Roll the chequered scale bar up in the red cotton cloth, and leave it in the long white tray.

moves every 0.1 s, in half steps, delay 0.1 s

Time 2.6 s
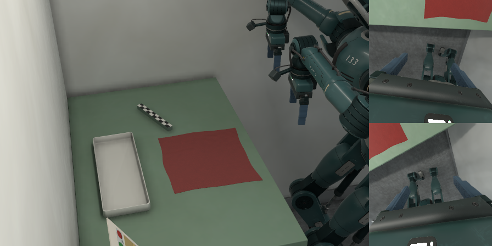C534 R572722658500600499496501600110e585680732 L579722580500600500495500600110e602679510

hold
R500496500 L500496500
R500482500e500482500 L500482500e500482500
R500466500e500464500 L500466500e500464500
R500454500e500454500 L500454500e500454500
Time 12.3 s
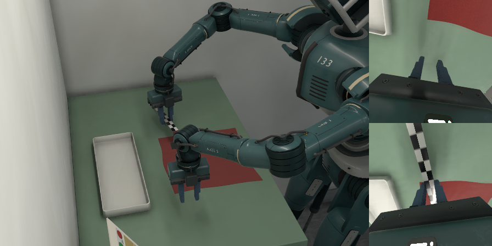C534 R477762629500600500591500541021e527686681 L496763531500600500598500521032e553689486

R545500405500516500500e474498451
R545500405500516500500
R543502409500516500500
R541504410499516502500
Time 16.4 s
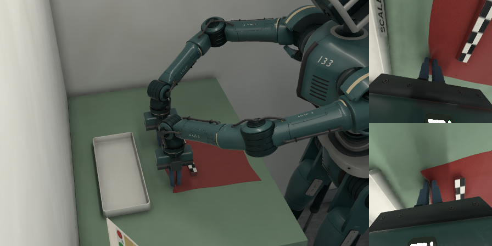C534 R473774615500600500598500521007e521694667 L485776562500600500598500521009e542700519

R509506503 L508506501
R508506503 L506506500
L506506500
hold
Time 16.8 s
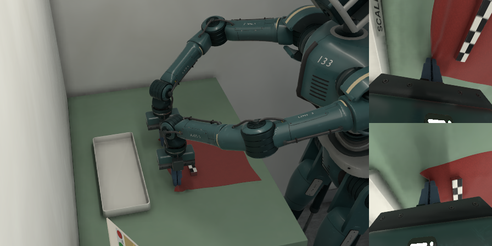C534 R474774615500600499598501521002e521693668 L486776562500600500598500521002e542700518

hold
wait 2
R515482505500500506500 L512482502500500506500
R527458507497500514500 L526458505497500514500
R539448509495500520500 L538446506495500521500e506448445
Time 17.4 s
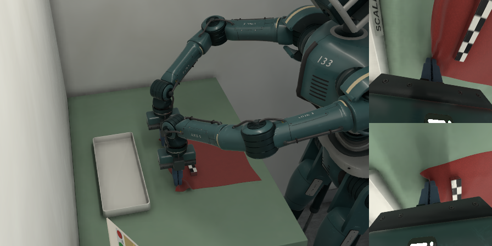C534 R475774616498600500598502521002e522693670 L488775562499600500598501521002e543699515

R547456510495500521500 L546456507494500523500
R549472510495500526500 L550474508495500526500
R549486512494500532500 L552488509494498530500
R549508512492500537500 L549506510492498535500
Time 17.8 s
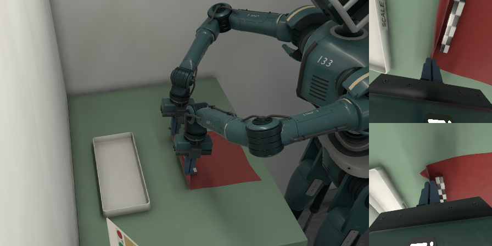C534 R484764618481598496596519521002e528687683 L496766564481598496596519520002e544690505

R546524509490500541500 L544524508491500539500
R536534506492500537500 L535536508492500537500
R526532505492500531516e520528517 L526536505494500532516
R514520503495500520500 L514522503496500518500
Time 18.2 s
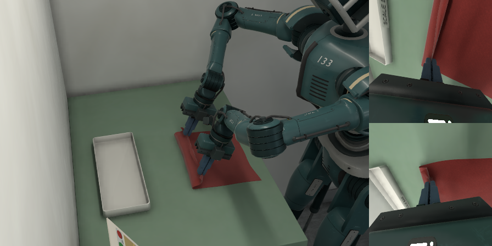C534 R494768620455589490587546519002e535691693 L506769566455589490587546519002e544690505

hold
hold
R502500501501500496500 L506500502501500498500
R528494505503500486500 L529494508503500486500
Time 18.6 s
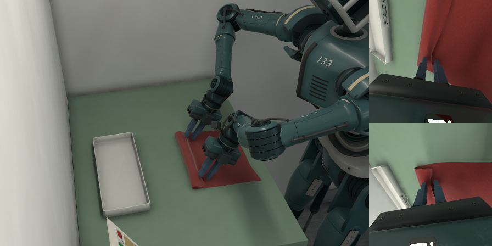C534 R496771620448585489583553518018e536693694 L507772566448585489583553518018e544693506

R557488513505500474505 L558488511505500472505e501482490
R583488517507500467500 L581486517507500467500
R599492521509500461507 L599490521508500463507
R604494523509500461500 L607494521507500460500
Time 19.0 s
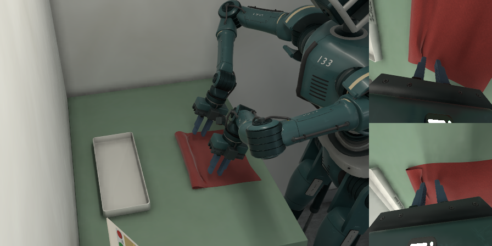C534 R506769623462592491590539519023e538690696 L518770569462592492590538520023e544690505

R606492523509500461505 L607494521507500460505
R606492523509500461500e511488512 L607494521507500460500e503512499
R600492521508500463500 L601494519508500465500e502512501
R565496514506500477500 L563494513506500477500
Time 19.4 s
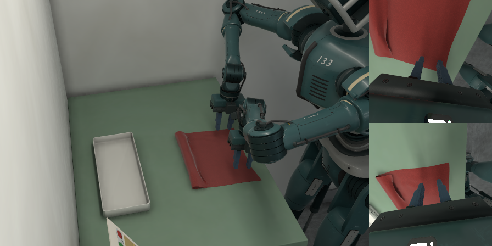C534 R528767627489599498597511521032e542688699 L541769574490599498597510521032e545693503

L523498506
hold
hold
R501522496 L501522496
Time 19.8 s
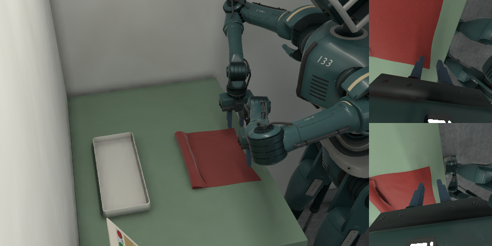C534 R537767629499600500598501521032e542688700 L549768576500600500598500521032e545694503

R504540495 L502542494
R504544495 L502544494
R503532499 L501532498
R502518501 L500518500
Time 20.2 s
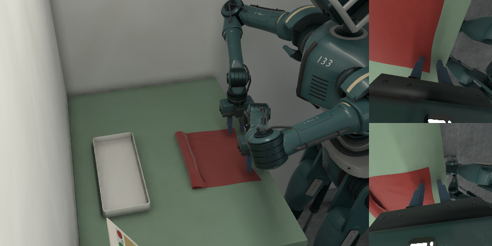C534 R537773628500600500598500521032e540691698 L549774575500600500598500521032e546698503

R500506500500500500492 L500508500500500500492
R496504501 L496508501
R492504499501500498488 L494506500501500498488
R490504499 L492506499
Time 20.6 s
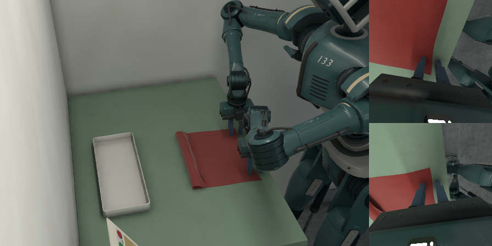C534 R537775628499600500598501521024e540691698 L549776575500600500598500521024e546698503

R492504499501500498492 L492506497501500498492
R490504499 L491508497
R494504500501500498495 L492508497
R492504499 L491508497498500499495
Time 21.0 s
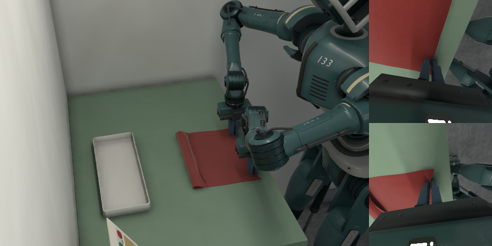C534 R535775628499600500598501521007e540691697 L547776574500600500598500521007e546698503

R494504500 L491508497
hold
hold
hold
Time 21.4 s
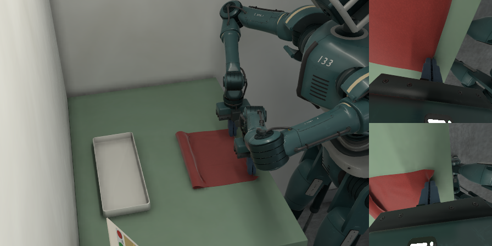C534 R534775628500600500598500521002e539691697 L546776574500600500598500521002e546698503

R484462499 L485466495
R470420494e502458507 L471424492
R461400491 L461400491
R456404492 L457404490500500500500e501438485
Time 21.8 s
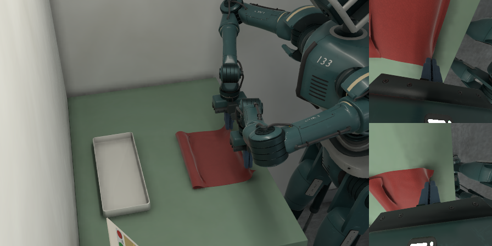C534 R530764627500600500598500521002e540687698 L542766573500600500598500521002e546694501

R444414490500500500500 L445412488
R430422487 L433422486499500502500
R419434483499500502500 L421434484
R413446481 L413446481499500502500
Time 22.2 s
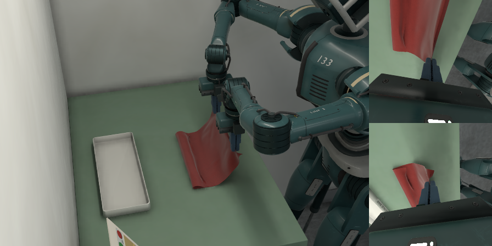C534 R518746624500600500598500521002e538679696 L530747571499600500598501521002e546682499

R405460481501500504500 L405460481499500504500
R401474479 L399472481498500506500
R398490478500500506500e465490452 L397488480498500506500e493490521
R398504478500500506500e466496451 L397504480500500506500
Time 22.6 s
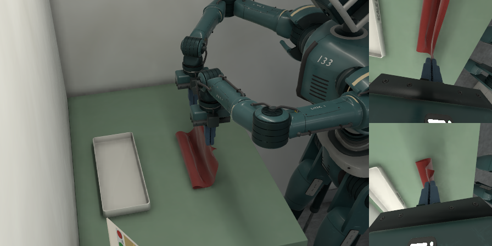C534 R498738620498600499598502521002e532676689 L509739566498600499598502521002e546679500

R397518480499500508500e467506449 L397520480499500508500
R400530479497500508500e467516447 L399532481499500508500
R407544481497500508500e471522448 L405542481497500508500
R415550482499500508500 L415548484497500508500
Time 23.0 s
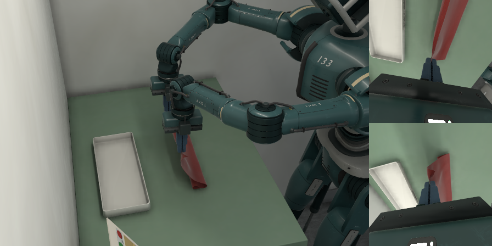C534 R476742615494600498598507521002e525677677 L488744562494600499598506521002e543681507

R429556486499500510500 L429556486499500510500
R441560488499500510500 L441562488499500510500
R448566491499500510500 L448566491499500510500
R456564492499498510518 L454564493499500510518
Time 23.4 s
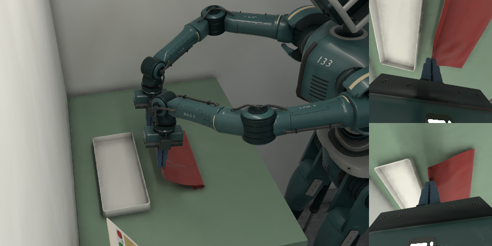C534 R462754612488599497597512521002e520683667 L474755558489599498597511521002e541688516

R474542495 L472542495497500508500
R490516499
L499502502
R503496499500500500503 L503498499
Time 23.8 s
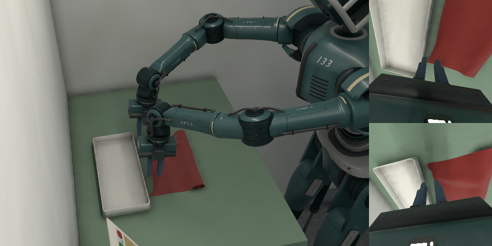C534 R457761611485599497596516521020e519688662 L469762557485599497597515521020e541694522

R508480494 L518482491501500498500
R519462487501500498511 L538464481501500496504
R548472478502500494500 L572474467502500494500e516468408
R573498470501500490512 L601500458501500492504
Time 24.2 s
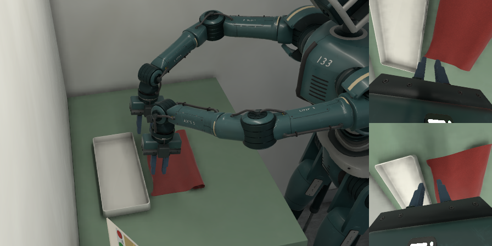C534 R460756609486599497597515521034e519686663 L474757555486599497597514521024e541691516

R584514465501500490500 L617516453501500490500
R586514466503502491511 L619518454502500488503
R586512466503502491500 L620516452502500488500e547498410
R586512464501500490512 L619516454502500488503e551496418
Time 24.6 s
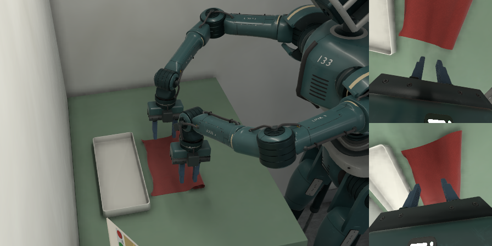C534 R478758602492600499598508521053e519685665 L499760545493600498597508521029e549688494

R586512464501498490500 L619516454504500489500e555498424
R580512468501500490500 L612516456501500490500e554498434
R551508479 L573510472501500492500
hold
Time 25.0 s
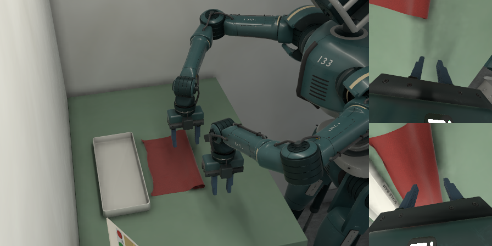C534 R495761595499600500598501521064e519685664 L522763536499600500598501521032e561687477

R500500500 L502500501
L499502502
hold
hold
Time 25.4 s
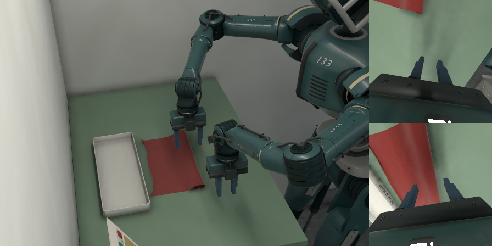C534 R496761595499600500598501521064e519686664 L523763536500600500598500521032e562687475

R495526509
R492550516
R496562513
R499554504e499520491
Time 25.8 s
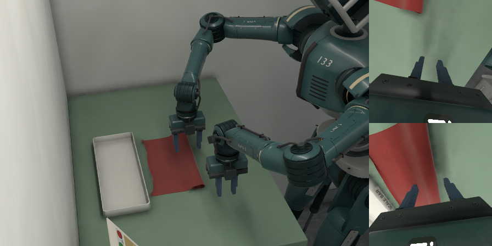C534 R495767597500600500598500521064e519688664 L523763536500600500598500521032e562688476

R500534500
hold
hold
R500500500500500500460
